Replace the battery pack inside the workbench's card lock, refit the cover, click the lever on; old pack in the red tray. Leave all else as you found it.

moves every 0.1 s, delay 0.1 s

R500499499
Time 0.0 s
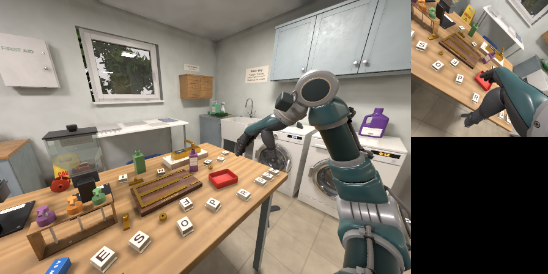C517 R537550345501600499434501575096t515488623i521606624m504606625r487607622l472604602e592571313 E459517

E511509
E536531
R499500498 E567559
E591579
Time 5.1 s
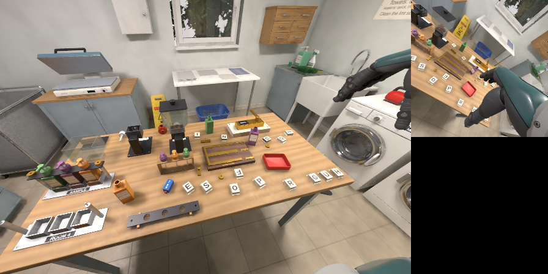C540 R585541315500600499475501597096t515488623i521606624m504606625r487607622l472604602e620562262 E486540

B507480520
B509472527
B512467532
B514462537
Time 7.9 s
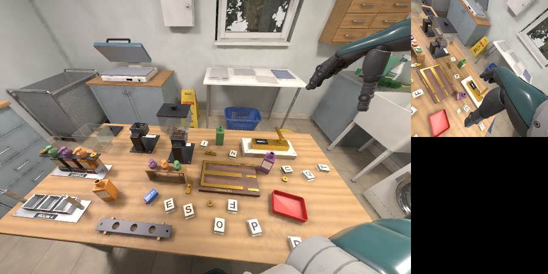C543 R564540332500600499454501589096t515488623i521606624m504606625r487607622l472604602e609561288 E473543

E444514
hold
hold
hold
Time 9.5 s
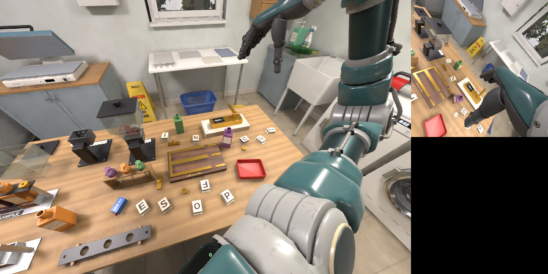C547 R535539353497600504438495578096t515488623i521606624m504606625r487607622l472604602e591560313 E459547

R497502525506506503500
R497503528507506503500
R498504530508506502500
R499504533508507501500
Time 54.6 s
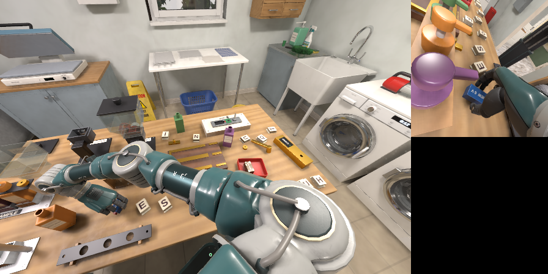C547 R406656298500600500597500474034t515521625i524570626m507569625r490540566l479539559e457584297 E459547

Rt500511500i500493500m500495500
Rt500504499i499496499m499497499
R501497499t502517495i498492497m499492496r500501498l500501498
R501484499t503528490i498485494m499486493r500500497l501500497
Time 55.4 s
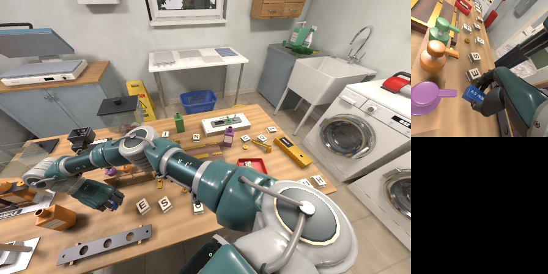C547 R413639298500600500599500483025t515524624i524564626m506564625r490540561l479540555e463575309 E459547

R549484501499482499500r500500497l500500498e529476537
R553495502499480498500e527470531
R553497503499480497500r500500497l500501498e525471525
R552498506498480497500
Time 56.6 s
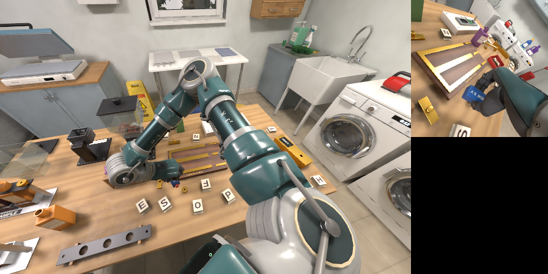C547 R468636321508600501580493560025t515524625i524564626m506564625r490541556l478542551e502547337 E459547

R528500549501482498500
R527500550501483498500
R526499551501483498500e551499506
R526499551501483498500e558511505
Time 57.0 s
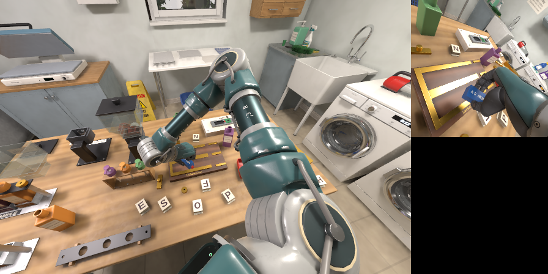C547 R480636342510599503562491578025t515524625i524564626m506564625r490543556l478542551e522545341 E459547

R526500551501483498500e563520502
R527499552501483499500e564524496
R527497552502483499500e565525491
R527495552502482499500e559521487
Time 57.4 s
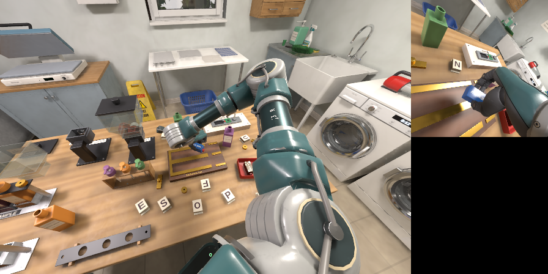C547 R490635364511599506540490591025t515524625i524564626m506564625r490543556l478542551e548552339 E459547

R528494552502482499500e552514484
R528493552502482499500e543506483
R527492551502482499500e540506482
R527489551502482499500e534509483
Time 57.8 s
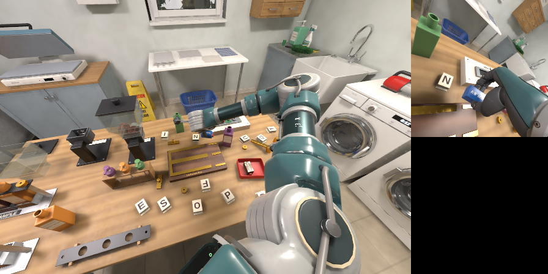C547 R503633388510599512511487598025t515524625i524564626m506564625r490543556l478542551e566557333 E459547

R528488551501481499500
R528487551501481500500
R527488550502481500500
R524497547502483500500
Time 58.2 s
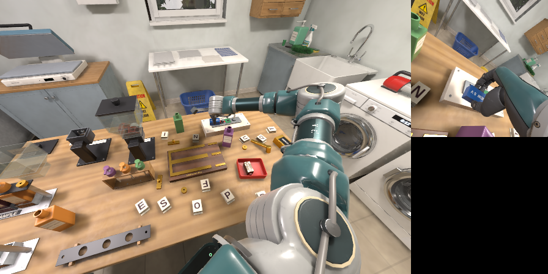C547 R513630406509598516488485598025t515524625i524564626m506564625r490543556l478542551e576559327 E459547

R521508540501485500500
R512519524501491500500
R504523509
R499515500
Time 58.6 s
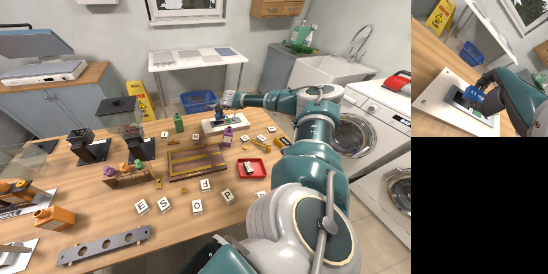C547 R519636417507598518474484595025t515524625i524564626m506564625r490543556l478542551e574561328 E459547

R499504498501500501500
hold
hold
R499499499
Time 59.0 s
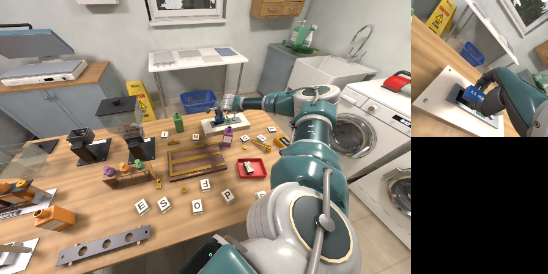C547 R519638417506598519474483595025t515524625i524564626m506564625r490543556l478542551e574561328 E459547

hold
R498498499
R498498499
hold
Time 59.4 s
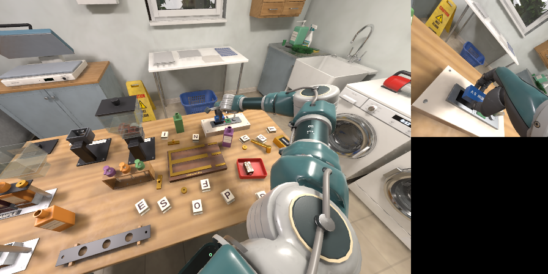C547 R519638418506598519474483595025t515524625i524564626m506564625r490543556l478542551e574561328 E459547

hold
hold
R498499496500500497500
R497500494501501494500
R497504495
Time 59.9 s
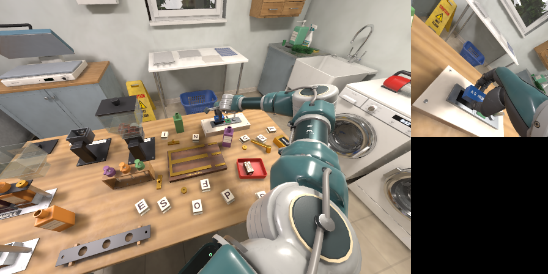C547 R518638417510598519474484595025t515524625i524564626m506564625r490543556l478542551e572561329 E459547

R499507497500500498500
R500508499
R500507498
R499504496499500501500
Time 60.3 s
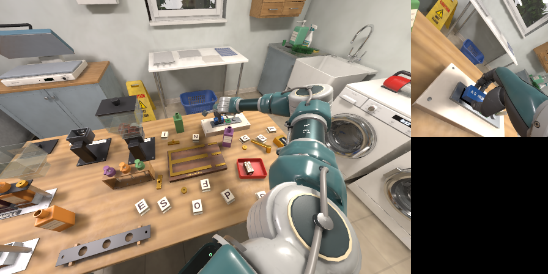C547 R518641417512598519474485595025t515524625i524564626m506564625r490543556l478542551e571562330 E459547

R498502495497500502500
R500502498493500503500
R501503501489500504500
R502504501489500505500
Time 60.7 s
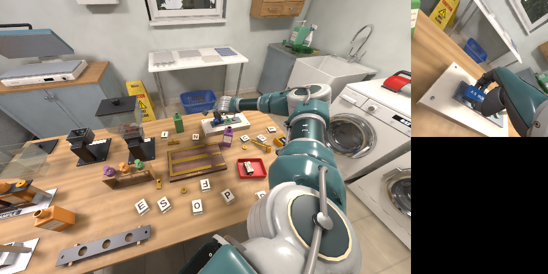C547 R518643417507599508474494596025t514525624i524564626m506564625r490543556l478542551e570561331 E459547

R501504500491500504500
R501505499
R500505498498500501500
R500503497
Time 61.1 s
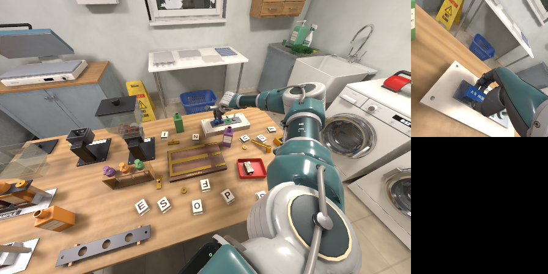C547 R518644418504600503474498597025t514525624i524564626m506564625r490543556l478542551e568561332 E459547

hold
hold
Rt502517495i499491497m500491497
R500500497t500501500i500500501m500499500
Rt500499500i500501500m500501500
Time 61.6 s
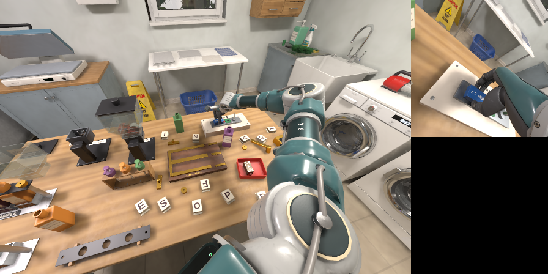C547 R518644418503600503474498597026t514523624i524565626m506565626r490543556l478542551e568562332 E459547

R500499497t500499500i500502500m500502500
Rt500499499i500502499m500502499
R499496498t500498500i500502500m500502500
R499484498t501494500i500509500m500508500r500498504l500498503
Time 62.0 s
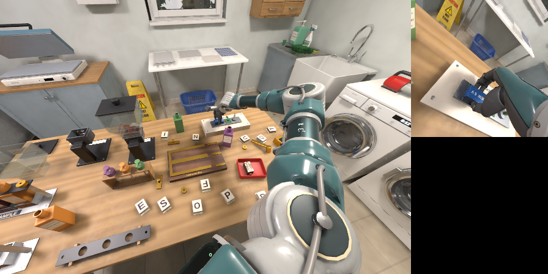C547 R518644417504600502474499597031t514522624i524568626m506568625r490543556l478542551e568561332 E459547

R500469498t501490500i500513500m500513500r500499504l500499503
R504455497500501500500t501486500i500517500m500517500r500498507l501498506
R509449494500504500500t500484500i500517500m500517500l500500504
R523457488501509500500t500483500i500517500m500517500r500500504
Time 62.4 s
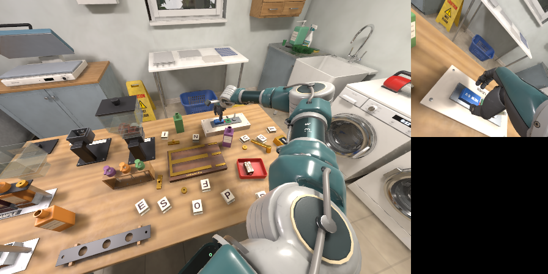C547 R519631417504600502475499597057t515510624i524582626m506582625r490541561l478540555e574559328 E459547

R536471482501515500500t500484500i500516500m500516500r500500502l500500502
R545489478500518500500r500500502
R547500477500519500500
R548505476500519500500l500500501
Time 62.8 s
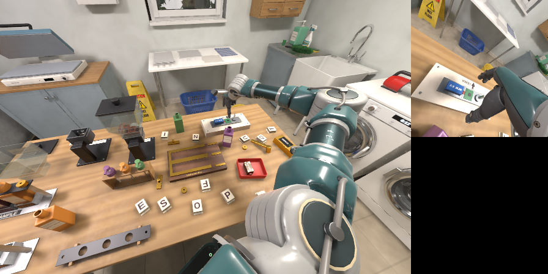C547 R534622410503600502496498600093t515492624i524601626m506600626r490541565l478540558e586561318 E459547

R547505476501520500500m500501500r500499501
R547506476501520500500
R547507476500519500500l501499501
R547506476500519500500e517510475
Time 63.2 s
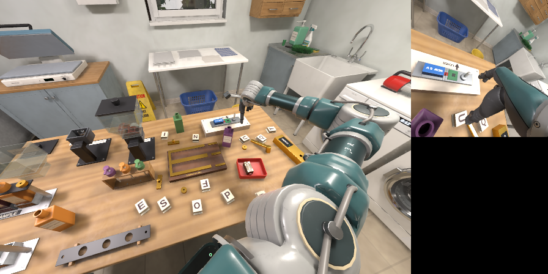C547 R554625400503600502524498597094t515492624i524601626m506601626r490540566l478540559e596565307 E459547

R547505476500519500500e517510473
R547506476500519500500e515509474
R548506476500519500500e513508475
R547506477501520500500e512507475
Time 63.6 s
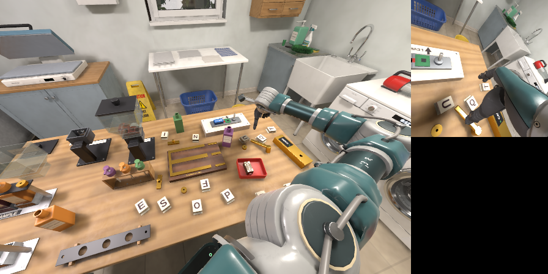C547 R573628391502600500549499587094t515492624i524601626m506601626r490540566l479539560e603569296 E459547

R546506477501520501500e510506477
R546506476500519500500e509506477
R547506476500519500500e507505480
R547506476500519500500e506503482
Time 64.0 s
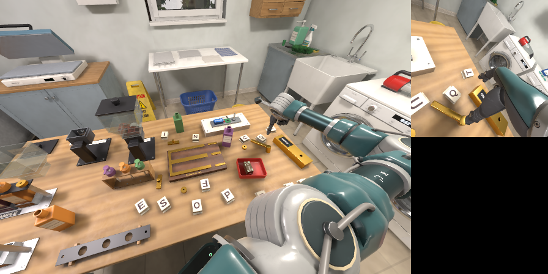C547 R592631382501600500571499570094t515492624i524601626m506601626r490540566l479539560e607571286 E459547

R546506477500519500500e505504483
R544510478500518500500e504504485
R540515480500517500500e502505490
R527520486500512500500e500506496
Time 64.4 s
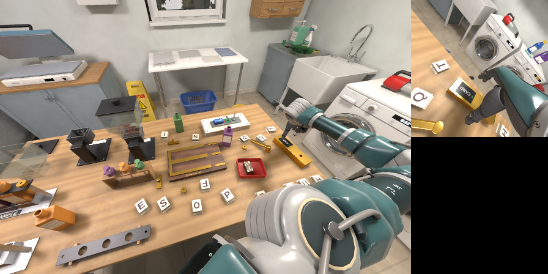C547 R611635373500600500587500549094t515492624i524601626m506601626r490540566l479539560e608573279 E459547

R513521493
R503515497
R500505499500500499500
hold
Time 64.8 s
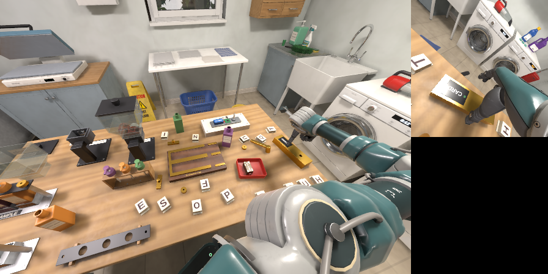C547 R617643370500600500591500542094t515492624i524601626m506601626r490540566l479539560e608574278 E459547

hold
R497515499t500503500m500498500
R495529498t500508500i500495500m500492500e497505509
R496533499t500512500i500491500m500489500e496507510
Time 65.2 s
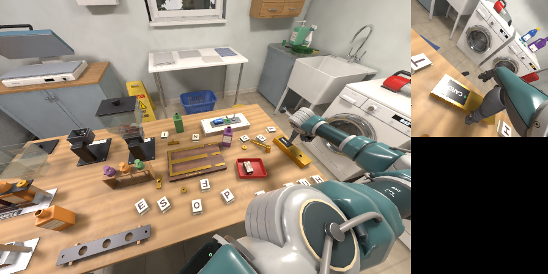C547 R617647370500600500591500542092t515494625i524601626m506600626r490540566l479539560e608575280 E459547

R498527500t500511500i500491499m500489500e496506510
R499516499t500511500i500492499m500489500
Rt500512500i500490500m500488500
Rt500512500i500488500m500488500
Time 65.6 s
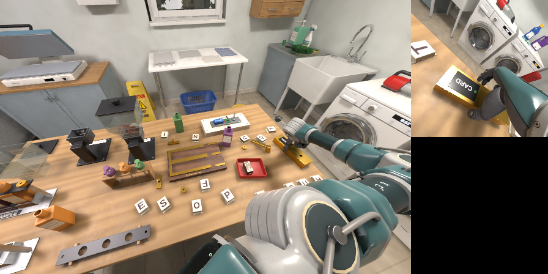C547 R616656370500600500591500542062t515509625i524588625m506584626r490540566l479539560e607576282 E459547

Rt500509500i500488500m500495500
Rt500503500i499500500m500497499
Rt501517498i499497500m500491498r500501498l500500498
R499497500t502530494i499491499m500485496r500500497
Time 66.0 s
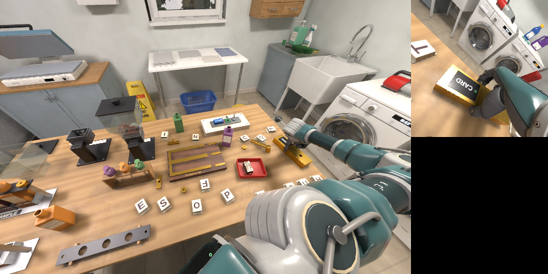C547 R616656370500600500591500542055t515512625i524582626m506581626r490540566l479539560e607576282 E459547

R499484500t502532492i499487498m499484495l501500497
R498469500500499500500t502533491i499483497m499480494r500500497e503495493
R492455503500497500500m499479494r500500497l501501497e503494493
R484450507500494500500t502533492r500500497e502493496
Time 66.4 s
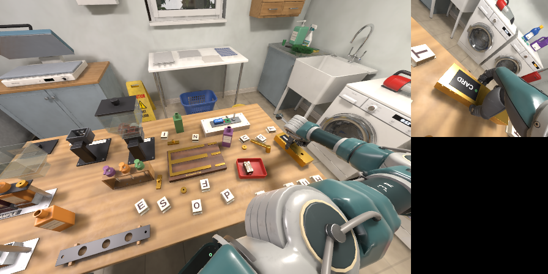C547 R616648370500600500591500542052t515514624i524581625m506581625r490540562l479539556e608574279 E459547

R472457515500488501500m500480495r500500497l500500498e499494506
R463470520500483501500i499485498r500500497l500500498e497495513
R458482524500481501500e496496516
R457488524501481501500t502534491r500501498l500501498e495496518
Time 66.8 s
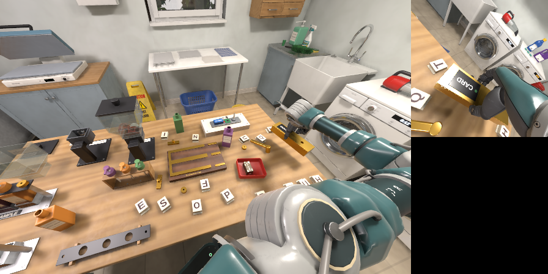C547 R602632378499600500579501561052t515514624i524581625m507580625r491540559l479540553e608572282 E459547

R457490524501481501500e493496522
R456491523500480501500e492495523
R457491523500480501500r499501499l500501499e491494524
R457491523501480501500e490495524
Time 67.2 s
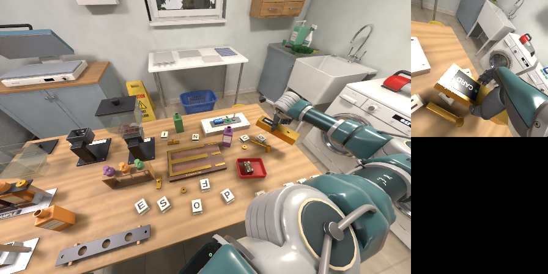C547 R586629387498600501562501579052t515514624i524581625m507581625r491541558l479541552e605570291 E459547

R457490524501481501500e489495524
R457490523501481501500t501534491r500501499e488495524
R457491523500480501500e486493526
R458492522500480501500
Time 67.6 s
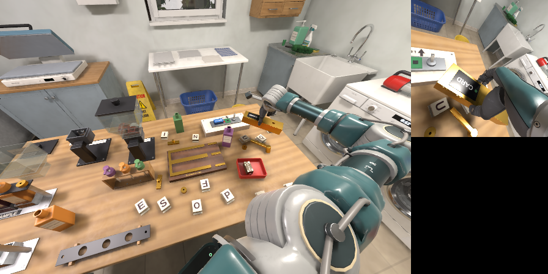C547 R569625397497600501538500593052t515514624i524581625m507581626r490542557l478541551e600568301 E459547

R458490523501480501500
R457490523501481501500
R457490522501481501500
R457491522500480502500
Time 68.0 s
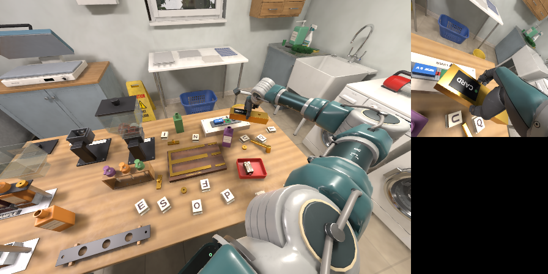C547 R549621408496600501507499600052t515514624i524581625m507581626r490542556l478541551e592564312 E459547

R458494522500480502500
R459499521500481501500
R465516517501484501500
R473532513501488501500
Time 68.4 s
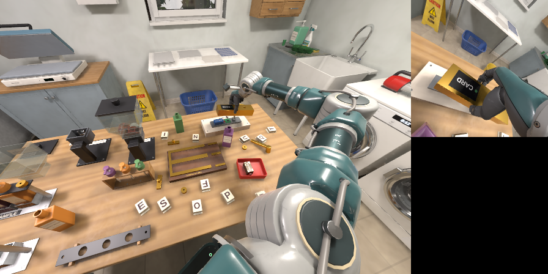C547 R535621417495600500483499599052t515514624i524581625m507581626r490542556l478541551e582560322 E459547

R486537505500493501500
R495529500
R501516497501500500500
hold
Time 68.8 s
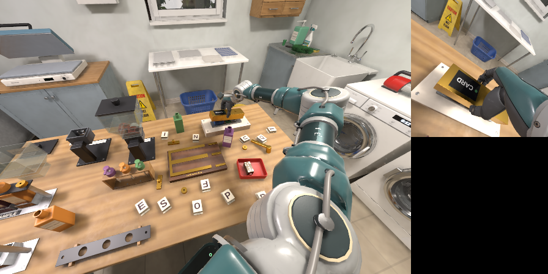C547 R529634419494600500474499597052t515514624i524581625m507581626r490542556l478541551e577562326 E459547

hold
hold
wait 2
R500498497
R500497497t503534491r500501499
